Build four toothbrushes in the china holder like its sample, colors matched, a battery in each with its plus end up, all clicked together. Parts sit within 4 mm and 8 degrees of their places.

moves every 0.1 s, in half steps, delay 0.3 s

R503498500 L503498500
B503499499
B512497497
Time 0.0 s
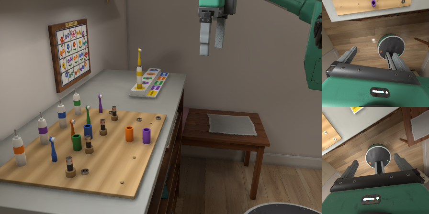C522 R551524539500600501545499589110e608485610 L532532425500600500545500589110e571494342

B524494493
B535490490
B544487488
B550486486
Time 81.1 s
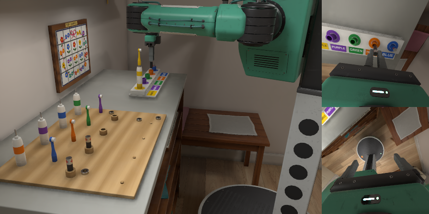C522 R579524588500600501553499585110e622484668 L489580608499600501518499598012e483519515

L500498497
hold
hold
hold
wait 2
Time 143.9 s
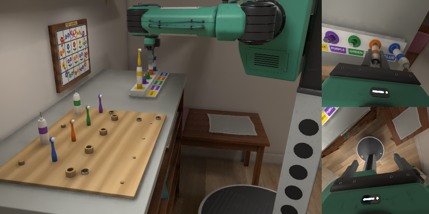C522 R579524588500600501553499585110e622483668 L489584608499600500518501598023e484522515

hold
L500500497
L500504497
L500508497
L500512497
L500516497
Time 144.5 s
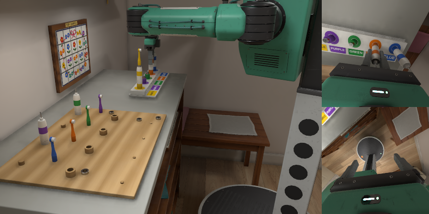C522 R579524588500600501553499585110e622483668 L489584608499600500518500598023e484522515

L500522497
L500524497
hold
L500518497
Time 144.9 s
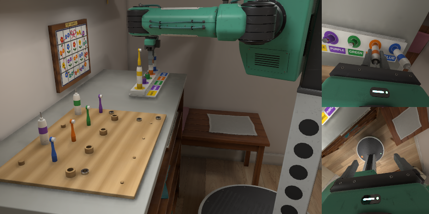C522 R579524588500600501553499585110e622483668 L489584608499600500518500598023e484522515

L500508497
L500500497
L502492496e500492500
L502488496
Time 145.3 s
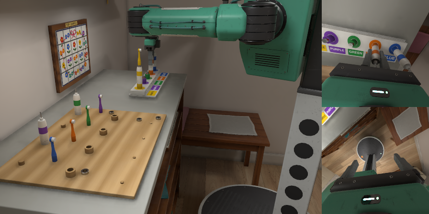C522 R579524588500600501553499585110e622483668 L489585608499600500518501598023e484523515

hold
hold
hold
hold
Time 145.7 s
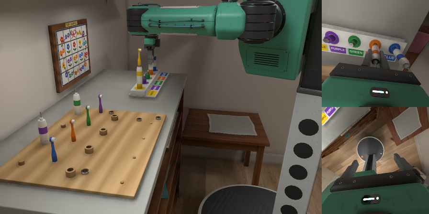C522 R579524588500600501553499585110e622482668 L489584608499600500518501598023e484521515

L500502497
L500506497
hold
L500500497500500500519
hold
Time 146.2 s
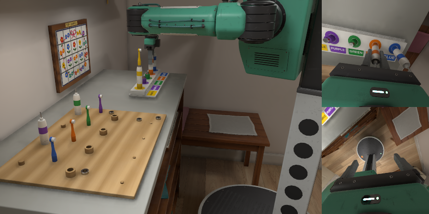C522 R579524588500600501553499585110e622482668 L489584608499600500518500598023e484522515

hold
hold
hold
hold
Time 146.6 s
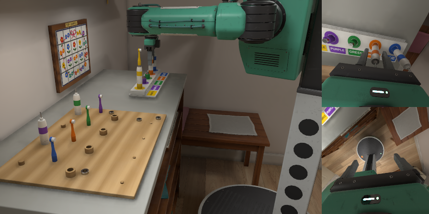C522 R579524588500600501553499585110e622482668 L489585608499600500518501598042e484522515

L499490498
L492482499
L472474498
L451472494
L430476479
L416484462
L413500442e480498452
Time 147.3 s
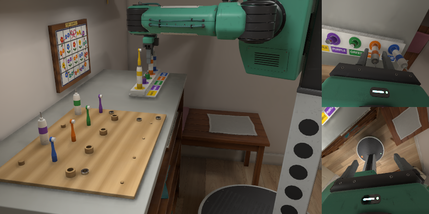C522 R579524588500600501553499585110e622482668 L484581608499600500518501598042e484520515

L417516422e476506439
L425524406e473510426
L433528400
L439526396
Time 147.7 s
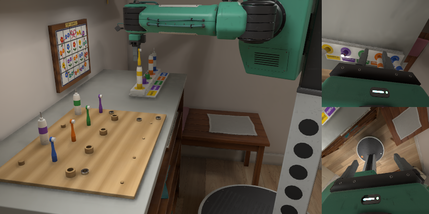C522 R579524588500600501553499585110e622482668 L466579599499600500518501598042e479519504

L444524392
L448518390e489506409
L454512388e493500411
L458504387e497498411
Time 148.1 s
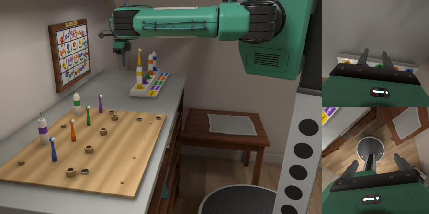C522 R579524588500600501553499585110e622482668 L451585577499600500518500598042e474522484

L463498384e504498406
L466488381e508496408
L469480382e511490413
L473474384e517488411
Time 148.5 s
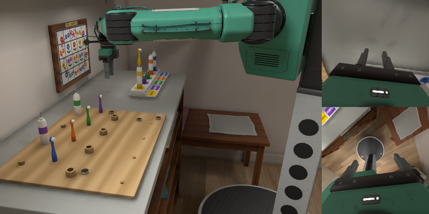C522 R579524588500600501553499585110e622483668 L441588552499600500518500598042e474522462

L474466386e521484416
L477462386
L481460385
L482460390
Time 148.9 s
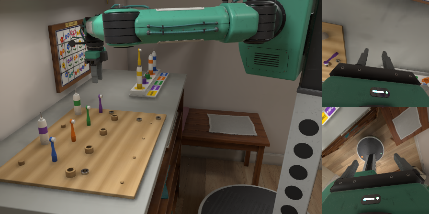C522 R579524588500600501553499585110e622483668 L434584526500600500518500598042e478519441

L485462397
L488470412
L491478425
L495488445e517494473
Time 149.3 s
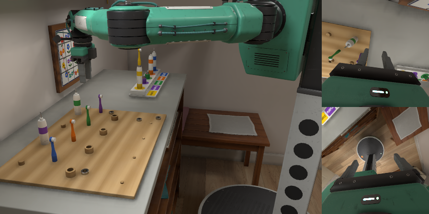C522 R579524588500600501553499585110e622483668 L429575501500600500518500598042e485517424

L497500462e512496482
L499510481e504500495
L500516493
L503510500
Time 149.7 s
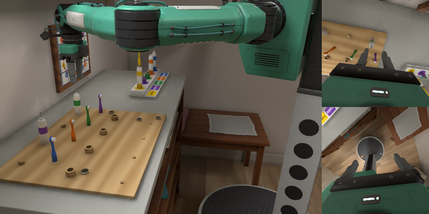C522 R579524588500600501553499585110e622483668 L427572487500600500518500598042e489516416

hold
hold
hold
hold
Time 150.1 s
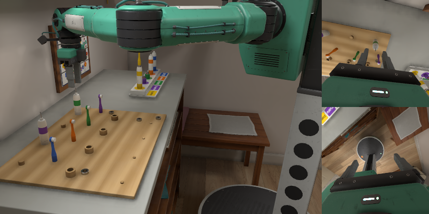C522 R579524588500600501553499585110e622483668 L427575485500600499518501598042e489516416

hold
L505496504
hold
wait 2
L501506502
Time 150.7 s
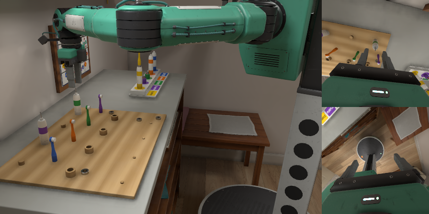C522 R579524588500600501553499585110e622483668 L427575485500600499518501598042e489516416

L503516500
L503530500
L502542499
L502550499
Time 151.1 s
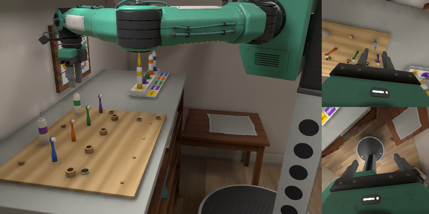C522 R579524588500600501553499585110e622483668 L427576485500600499518501598042e489517416

L503554500
L503548500
L503538500
L503526500
